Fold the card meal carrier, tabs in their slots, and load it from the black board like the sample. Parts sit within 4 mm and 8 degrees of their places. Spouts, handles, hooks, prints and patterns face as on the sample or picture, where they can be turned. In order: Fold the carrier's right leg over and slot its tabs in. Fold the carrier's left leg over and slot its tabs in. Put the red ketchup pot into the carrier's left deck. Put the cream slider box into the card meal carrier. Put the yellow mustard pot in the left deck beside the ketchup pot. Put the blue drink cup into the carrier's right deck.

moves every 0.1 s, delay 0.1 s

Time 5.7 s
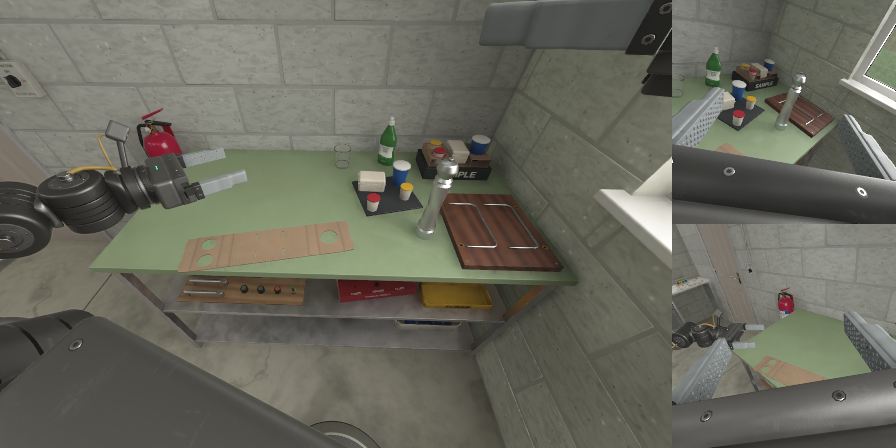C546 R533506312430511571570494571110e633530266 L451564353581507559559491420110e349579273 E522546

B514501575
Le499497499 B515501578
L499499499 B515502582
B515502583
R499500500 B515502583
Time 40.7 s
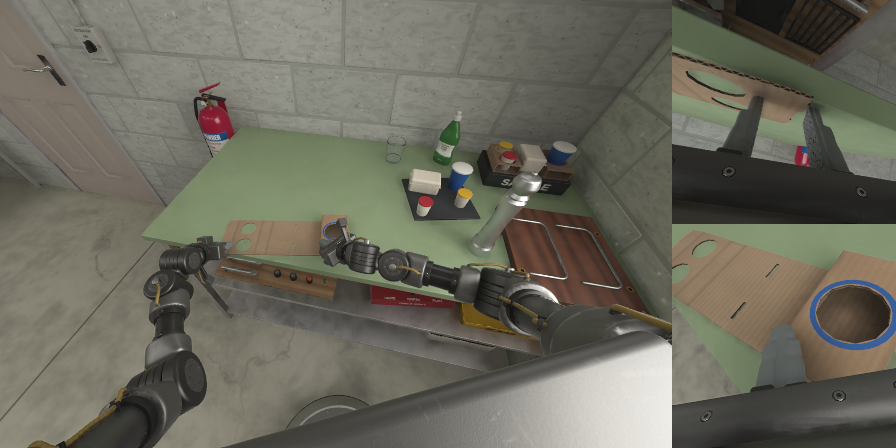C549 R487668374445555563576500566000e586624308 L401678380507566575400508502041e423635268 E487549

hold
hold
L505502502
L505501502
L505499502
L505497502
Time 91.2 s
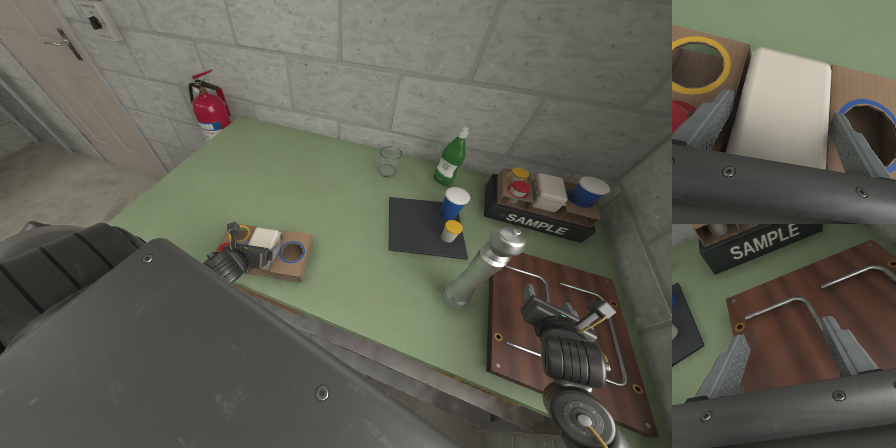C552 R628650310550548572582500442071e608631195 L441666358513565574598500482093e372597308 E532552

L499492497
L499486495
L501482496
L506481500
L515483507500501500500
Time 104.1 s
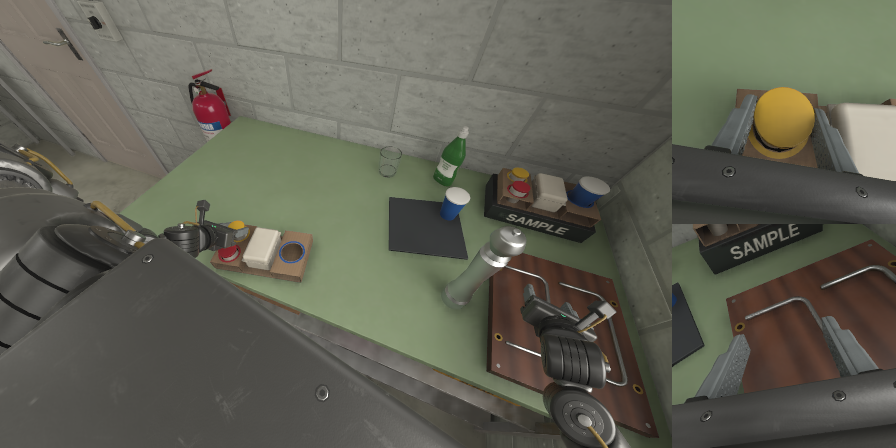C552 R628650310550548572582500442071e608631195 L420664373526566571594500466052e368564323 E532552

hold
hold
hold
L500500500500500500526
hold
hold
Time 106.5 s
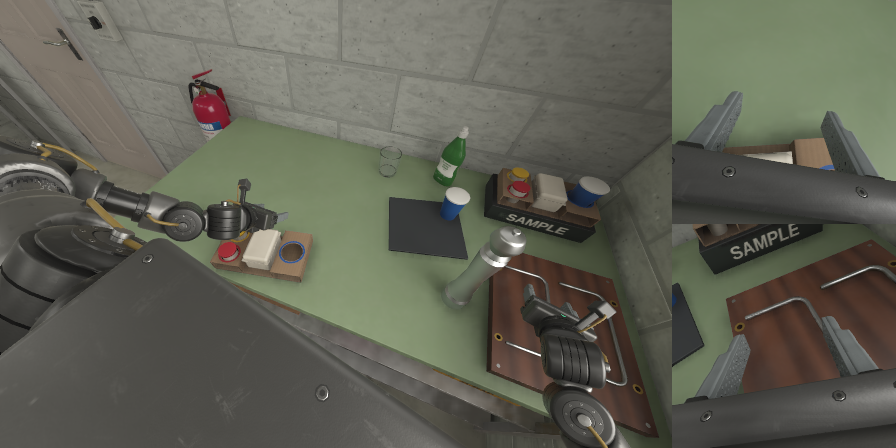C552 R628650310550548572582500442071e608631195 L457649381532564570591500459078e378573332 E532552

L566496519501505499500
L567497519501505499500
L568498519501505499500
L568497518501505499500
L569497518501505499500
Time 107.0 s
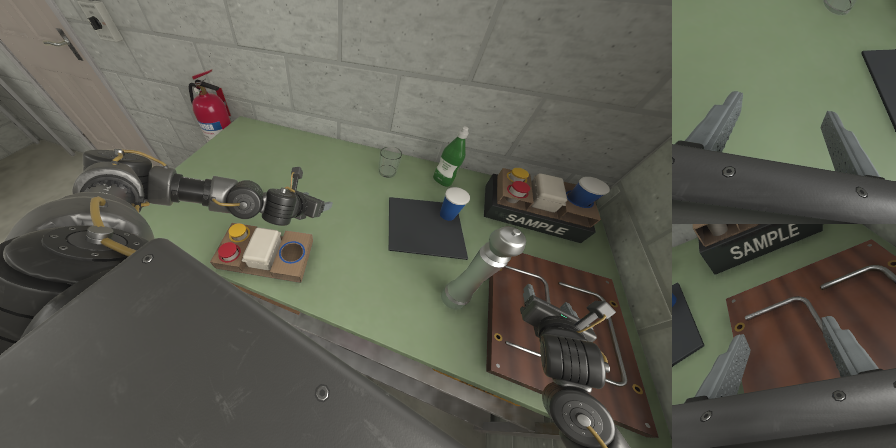C552 R628650310550548572582500442071e608631195 L492648391539562568587499451078e401587346 E532552

L568497518501504500500
L567497519501504500500
L567497518501505499500
L566496518501505499500
L562495517501504499500
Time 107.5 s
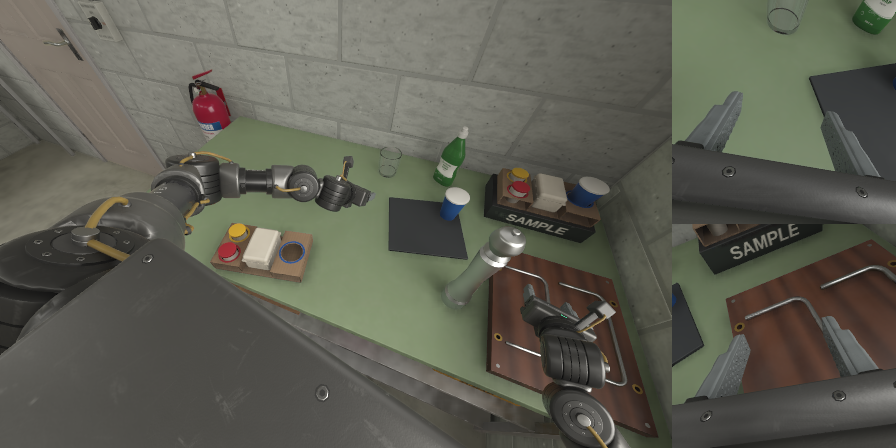C552 R628650310550548572582500442071e608631195 L527647401545560566583500444078e432594354 E532552

L549495513501503499500
L534497509501503500500
L516498505
hold
hold
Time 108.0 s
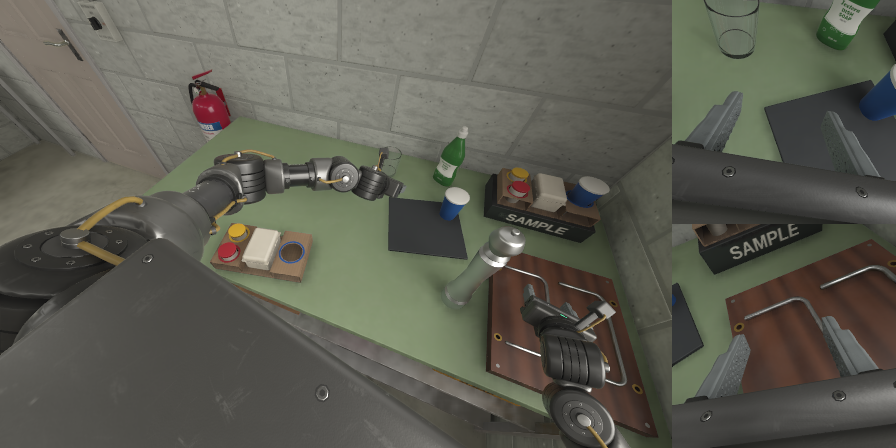C552 R628650310550548572582500442071e608631195 L546645406548559565580500440078e446594355 E532552

hold
hold
hold
L500501499
hold
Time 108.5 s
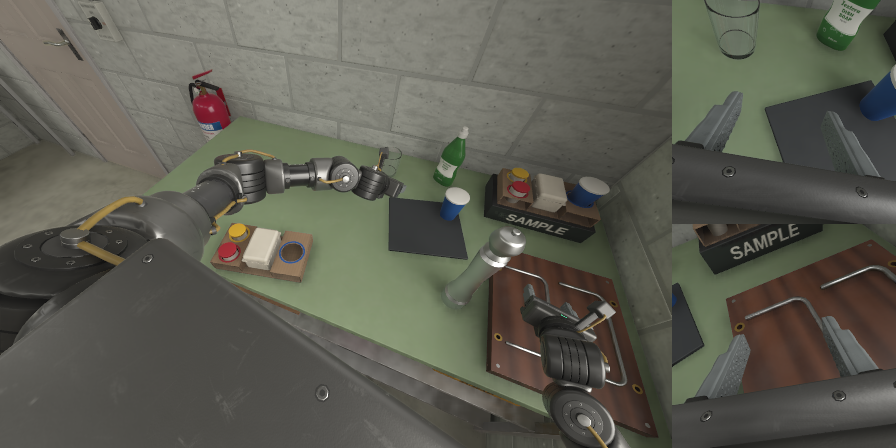C552 R628650310550548572582500442071e608631195 L546645406548559565580500440078e446594355 E532552

hold
L500500500
hold
hold
B500500495
B500500481
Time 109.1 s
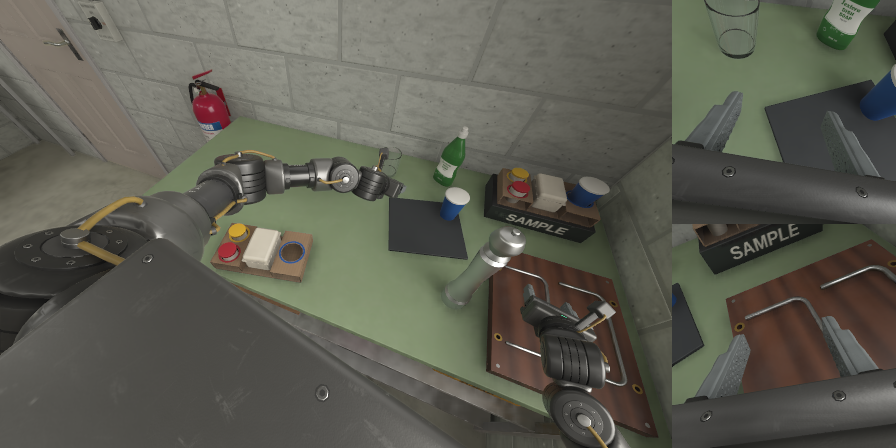C552 R628650310550548572582500442071e608631195 L546645406548559565580500440078e447594355 E532552

R500500499 L501500499 B500500462
B500500448
R503501498 L504499498 B500500446
R502500498 L502499499 B500500458
B500500477
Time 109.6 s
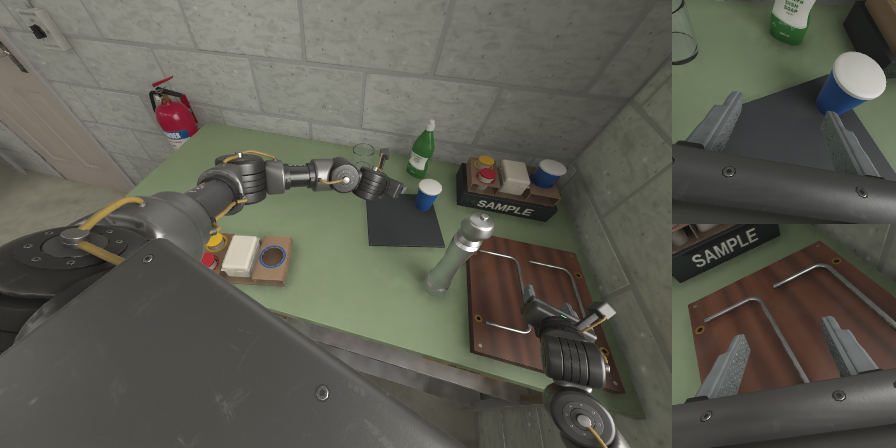C552 R628650309550548572582500442071e607631193 L546645406548559565580500440078e448594355 E532552

R497498502
R496499503 L495501502
R498500502
L500500500
hold
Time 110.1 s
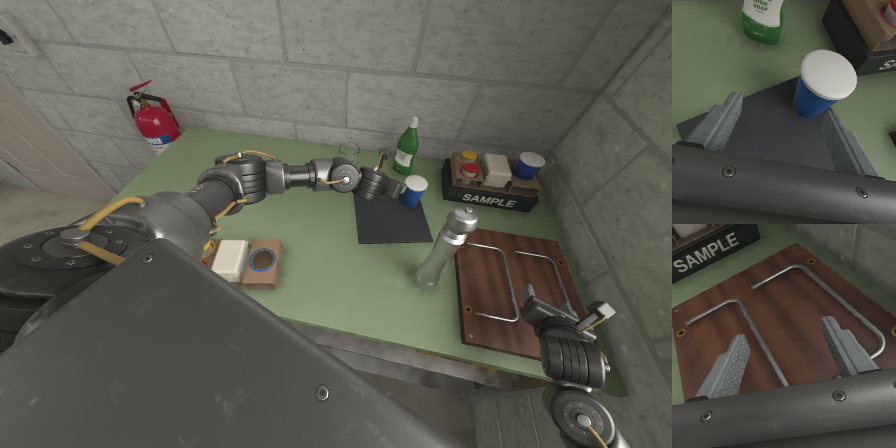C552 R629650309550548572582500442071e609631194 L546645406548559565580500440078e447594354 E532552

hold
hold
hold
L510498503500500500512
L523495505501499500500
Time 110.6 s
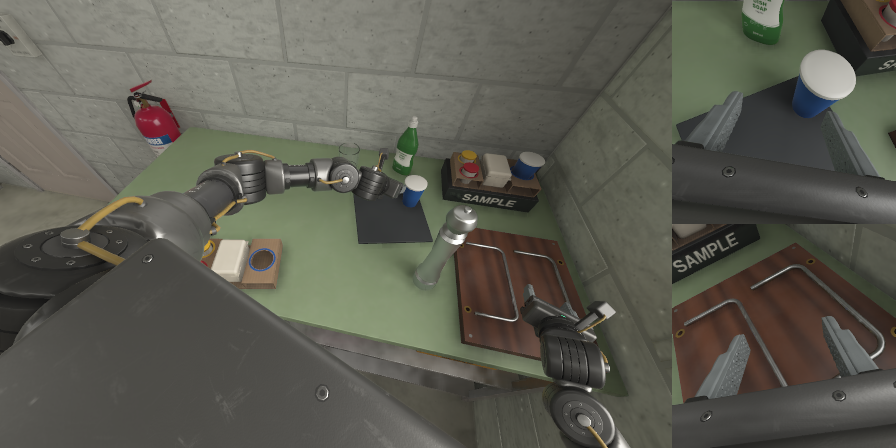C552 R629650310550548572582500442071e608631195 L546645406548559565580500440078e448594355 E532552

L539491508501498499500
L547490510501498499500
L540493509501498499500
L526497506
L510501503
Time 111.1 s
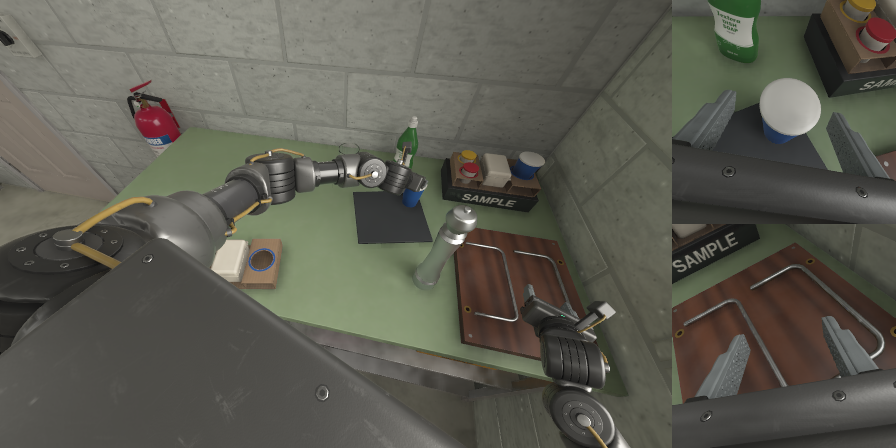C552 R628650310550548572582500442071e607631195 L565642410547558567582500443090e467592353 E532552

L502499501
hold
hold
L502504502
L504509504
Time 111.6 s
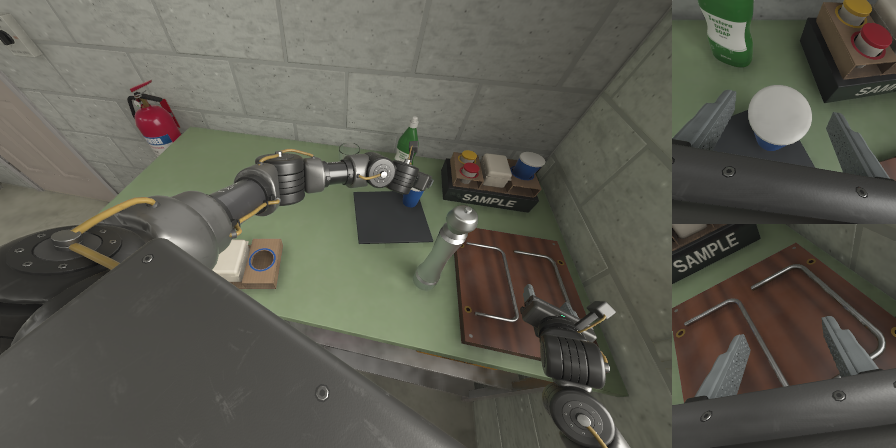C552 R628650310550548572582500442071e608631195 L567642411547557567582500443090e469592353 E532552

L505514506
L505516507
L506517507
L505516506
L505515506
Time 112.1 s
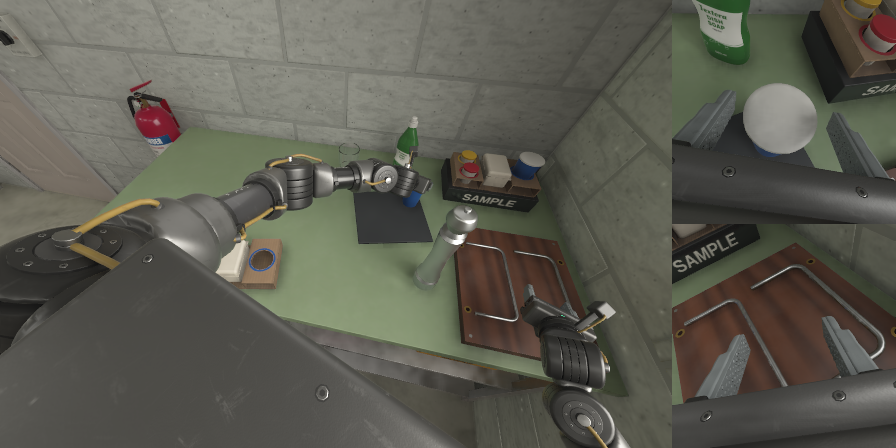C552 R628650310550548572582500442071e608631195 L570649414547557567582500443090e476594349 E532552

L504514506
L503512505
L502509503
hold
hold
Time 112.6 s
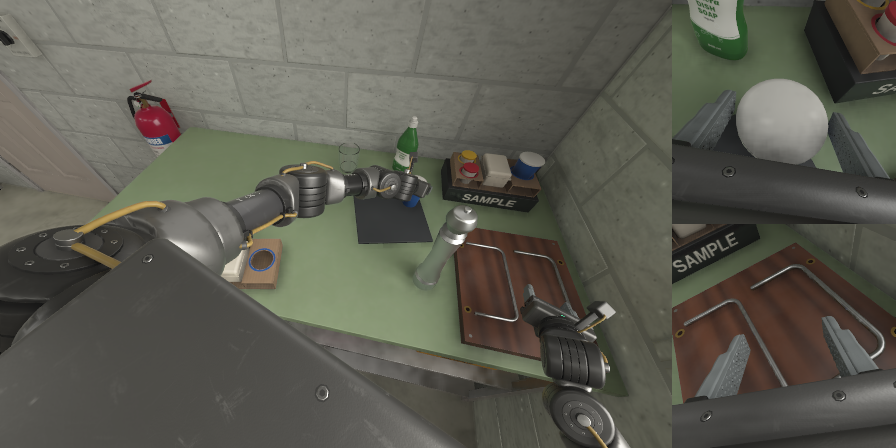C552 R628650310550548572582500442071e608631195 L571655417547557567582500443090e481596346 E532552

hold
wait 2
L500500500500499500496
hold
L500500500500500500500
L500500500500500500496
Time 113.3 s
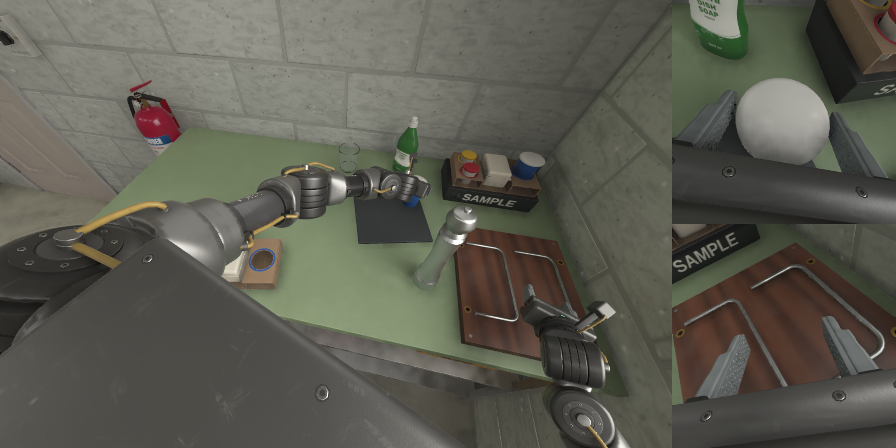C552 R628650310550548572582500442071e608631195 L571655417546557568582500443086e482596346 E532552

hold
L500499500500500500496
hold
L500500500500500500496
hold
hold
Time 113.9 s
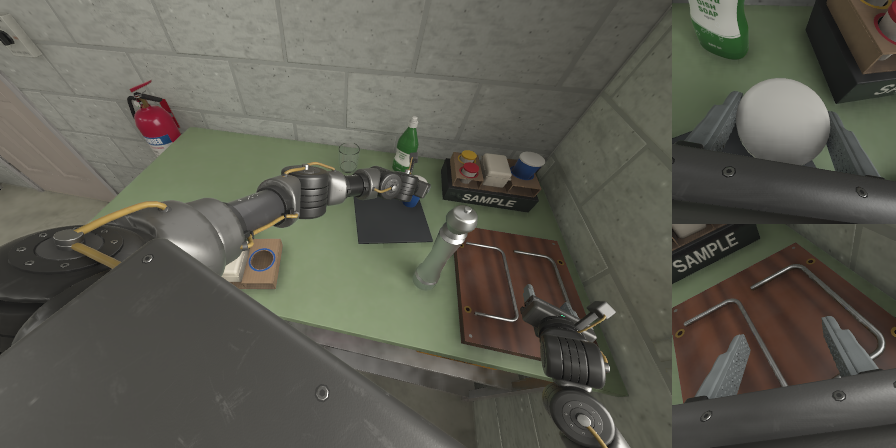C552 R628650310550548572582500442071e608631195 L571655417546557567582500443078e482596346 E532552

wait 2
L500495500
L498490499
L492481496
L482476491500501500500
L468474484500502500500
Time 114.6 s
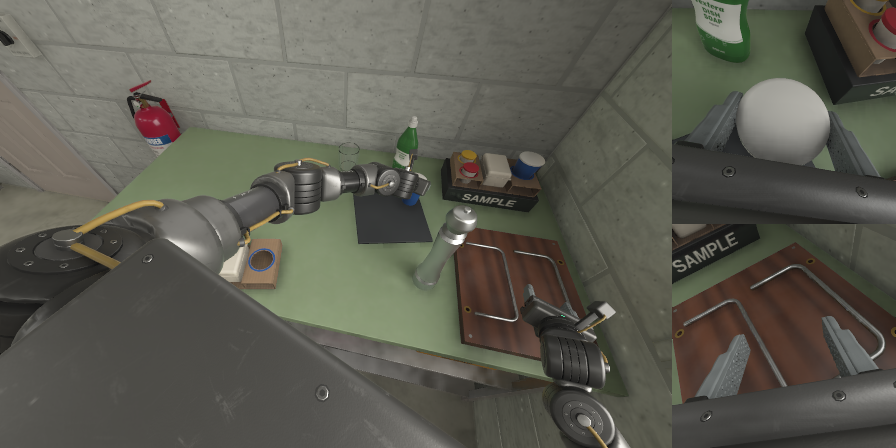C552 R628650310550548572582500442071e608631195 L568649415546558567582500443078e473594350 E532552

L456477477500503500500
L448481473500504500500
L446485471500505500500
L444487470500505499500
L443489469500505500500
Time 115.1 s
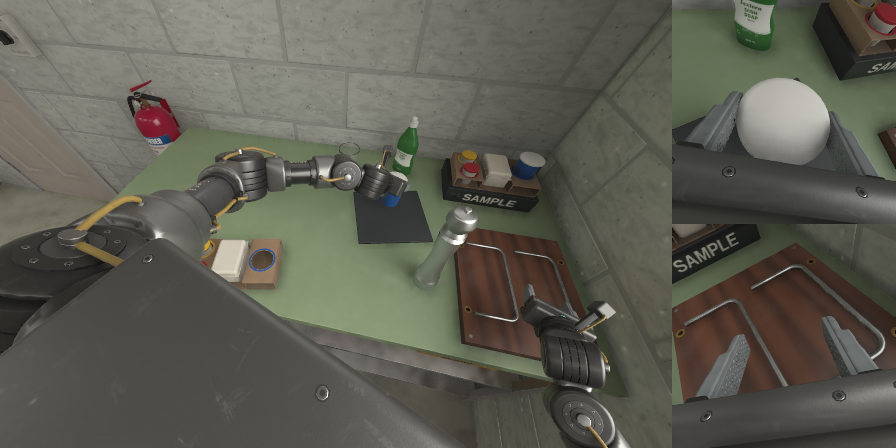C552 R628650310550548572582500442071e608631195 L543640401551558564578500437078e440592355 E532552

L442490469500505500500
L442492468500505500500
L442494468500505500500
L440494467500505500500
L439495467500505500500
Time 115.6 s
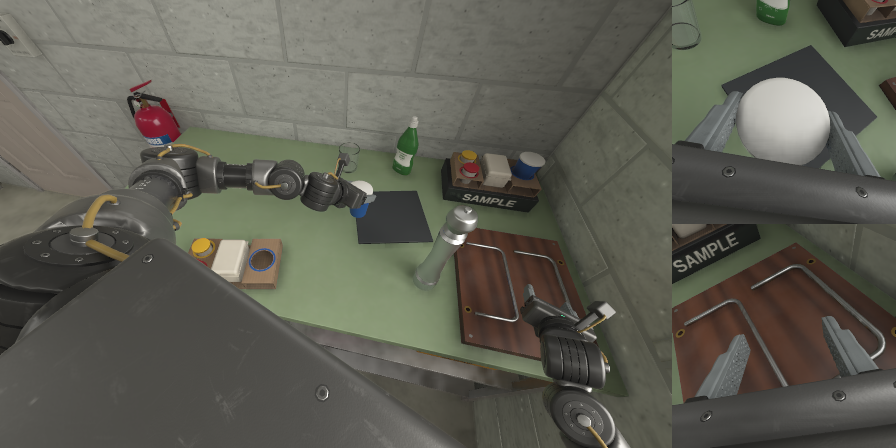C552 R628650310550548572582500442071e608631195 L513637385556558559572500431078e407586349 E532552

L440496467500505499500
L440498467500505499500
L441499467501505500500
L442500468501505500500
L443502469500504500500
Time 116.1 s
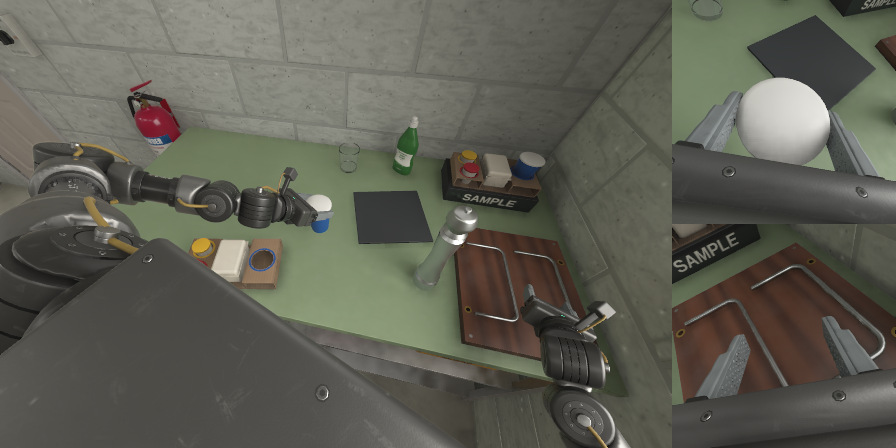C552 R628650310550548572582500442071e608631195 L482636368562557554566500425078e378572333 E532552

L444504470500504500500
L443507469500505500500
L444511470500505500500
L447514471500504500500
L457514477500503500500
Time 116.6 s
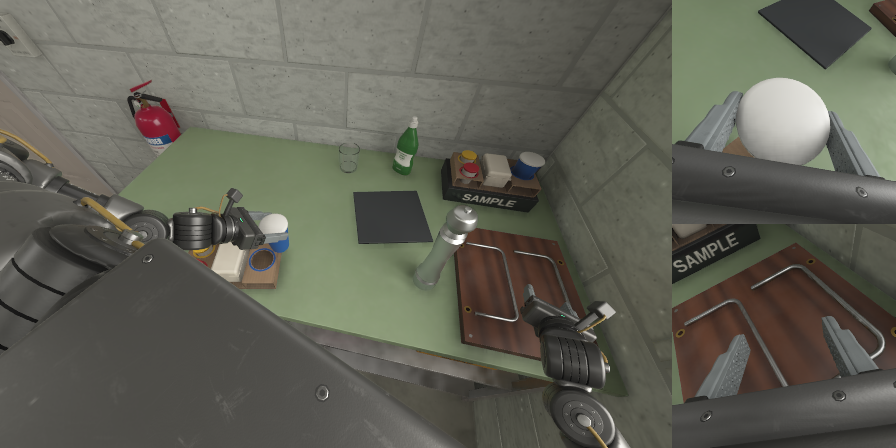C552 R628650310550548572582500442071e608631195 L453640353566557549560500420078e366553321 E532552

L472511485500502500500
L486506493
L496502497
hold
hold
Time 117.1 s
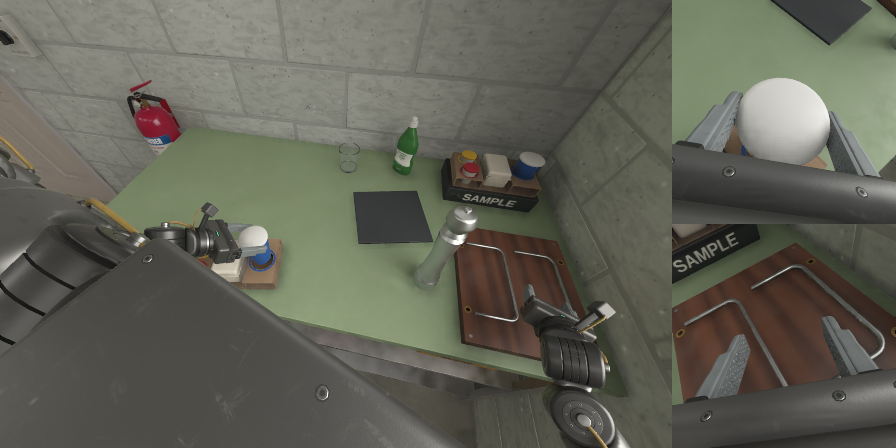C552 R628650310550548572582500442071e608631195 L445643349567557547558500419078e365551319 E532552

L500502499
L499506499
L499512499
L499517500
L500519499
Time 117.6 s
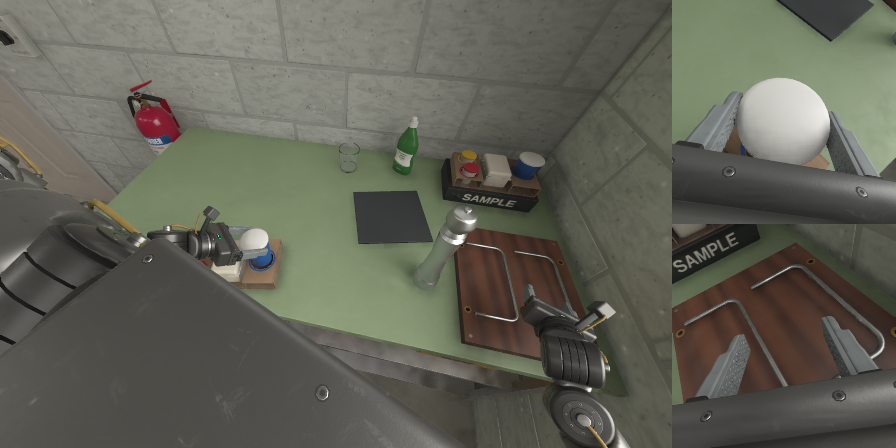C552 R628650310550548572582500442071e608631195 L445648349567557547558500419078e366555320 E532552

L499519500
L500517499
L500513499
L500509500
L500505500
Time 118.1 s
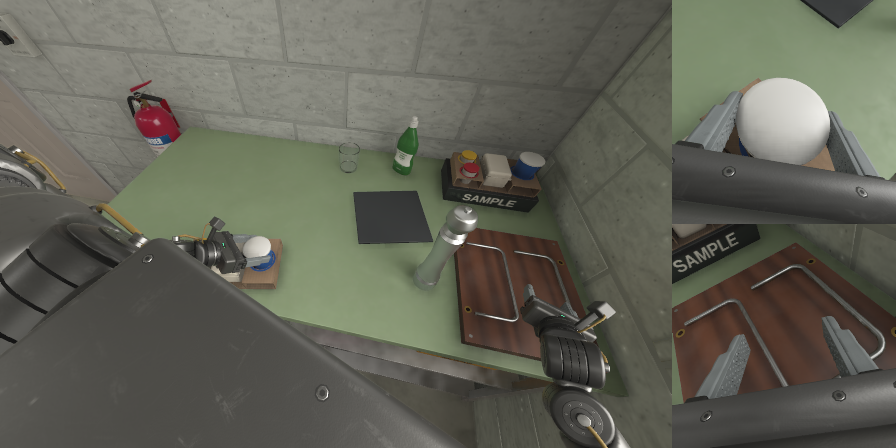C552 R628650310550548572582500442071e608631195 L445656348567557547558500419078e367563322 E532552

L500502500
hold
hold
hold
L500500500
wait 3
L500500500500500500518
L500501500
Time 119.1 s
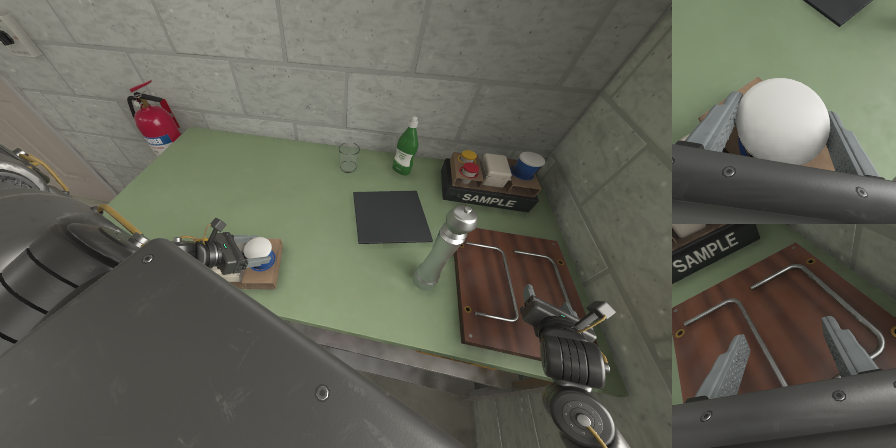C552 R628650310550548572582500442071e608631195 L445657349567557547558500419078e367563322 E532552

hold
hold
L500500499
hold
hold
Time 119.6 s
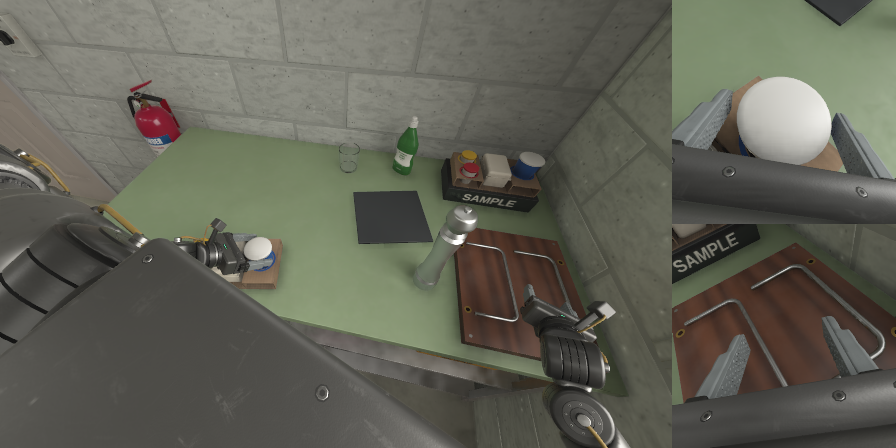C552 R628650310550548572582500442071e608631195 L445657348567557547558500419096e367564322 E532552

hold
L499498500
L499495499
L498489499
L498481499
L501476502
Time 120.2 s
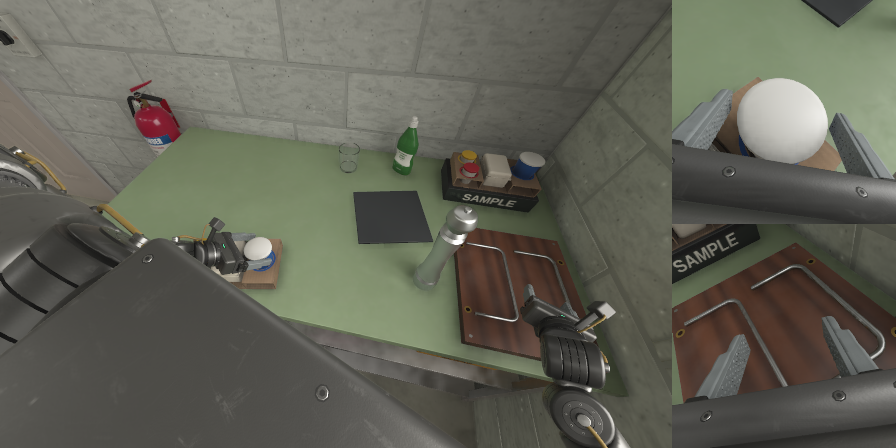C552 R628650310550548572582500442071e608631195 L444654348567558547558500419096e366559321 E532552

L509475510500502500500
L520478521500505500500
L533482533500508500500
L537487539500509500500
L532491534500508500500
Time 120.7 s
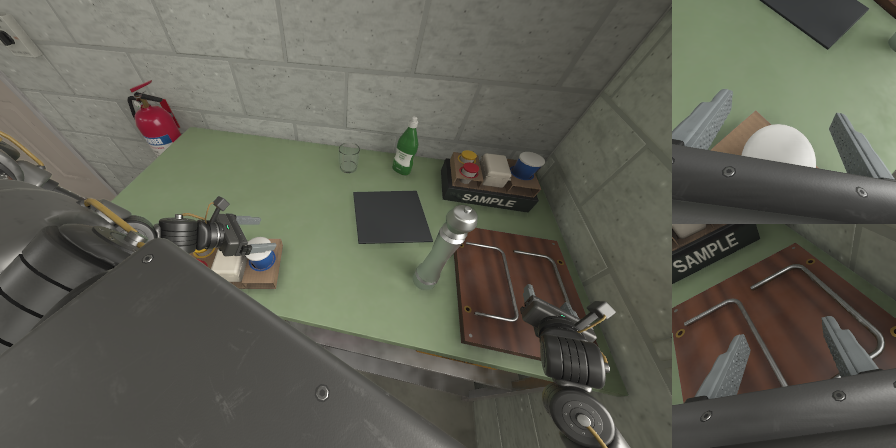C552 R628650310550548572582500442071e608631195 L454643358570557542552500414096e367555322 E532552

L521494522500506500500
L510497509
hold
hold
hold
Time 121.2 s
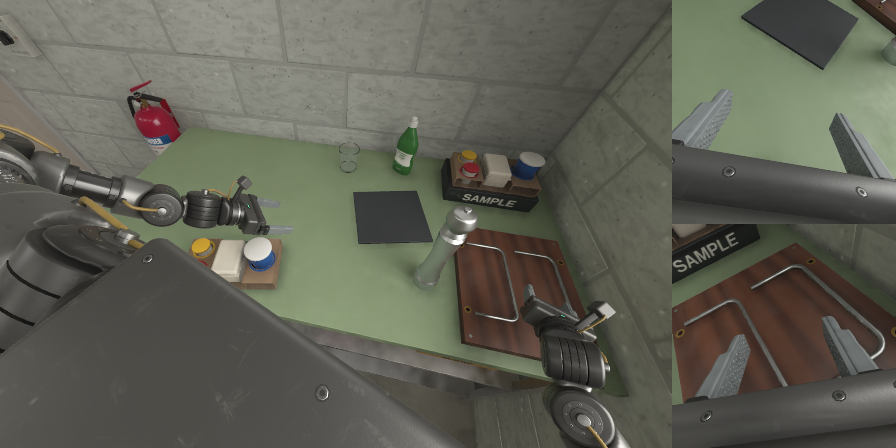C552 R628650310550548572582500442071e608631195 L462641366573557537545500411096e368557324 E532552

hold
hold
hold
hold
L500499500
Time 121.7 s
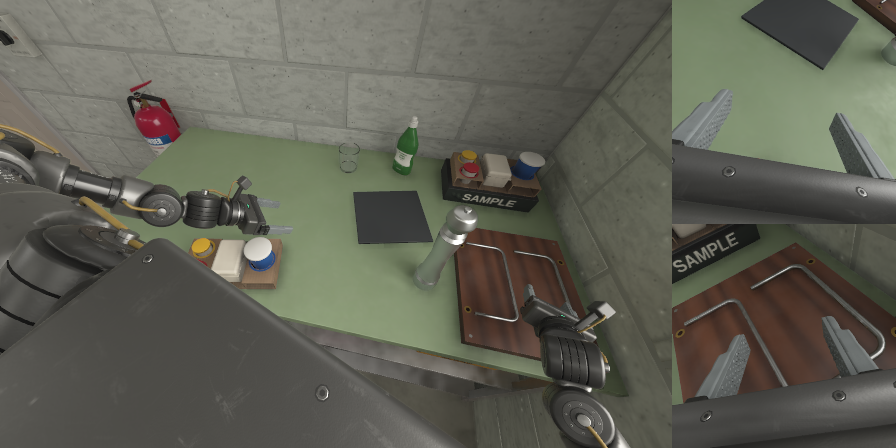C552 R628650310550548572582500442071e608631195 L462641366573557537546500411096e368557324 E532552

hold
hold
hold
hold
hold
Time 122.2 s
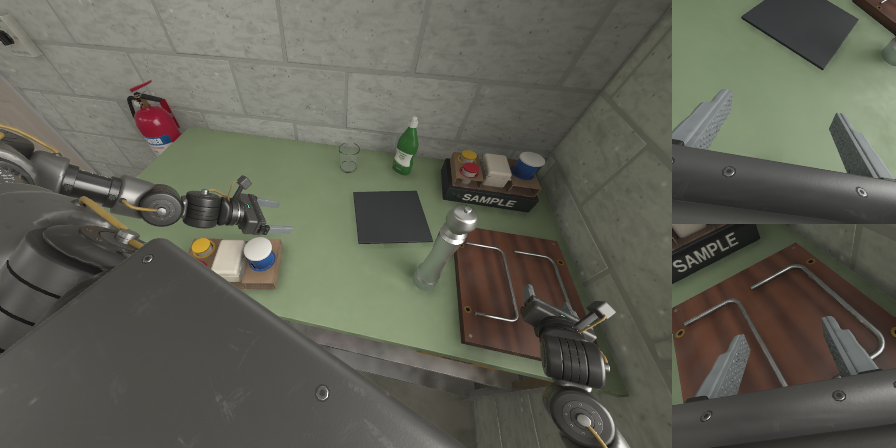C552 R628650310550548572582500442071e608631195 L462641366573557537546500411096e368557324 E532552

hold
hold
hold
hold
hold
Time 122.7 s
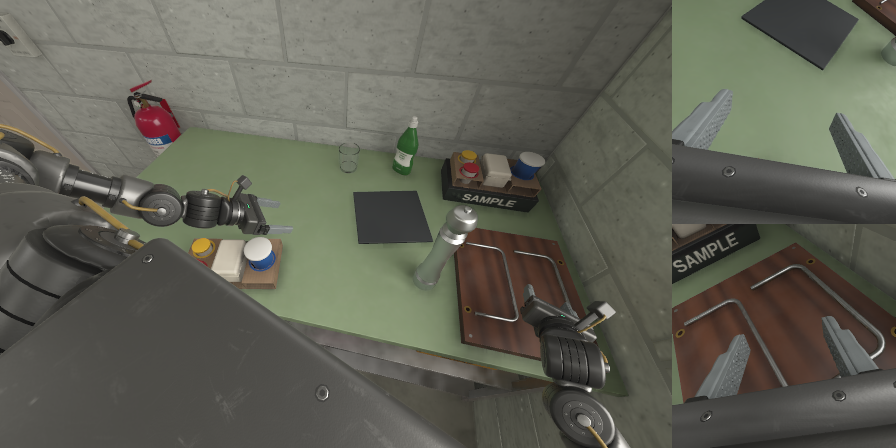C552 R628650310550548572582500442071e608631195 L462641366573557537546500411096e368557324 E532552

done
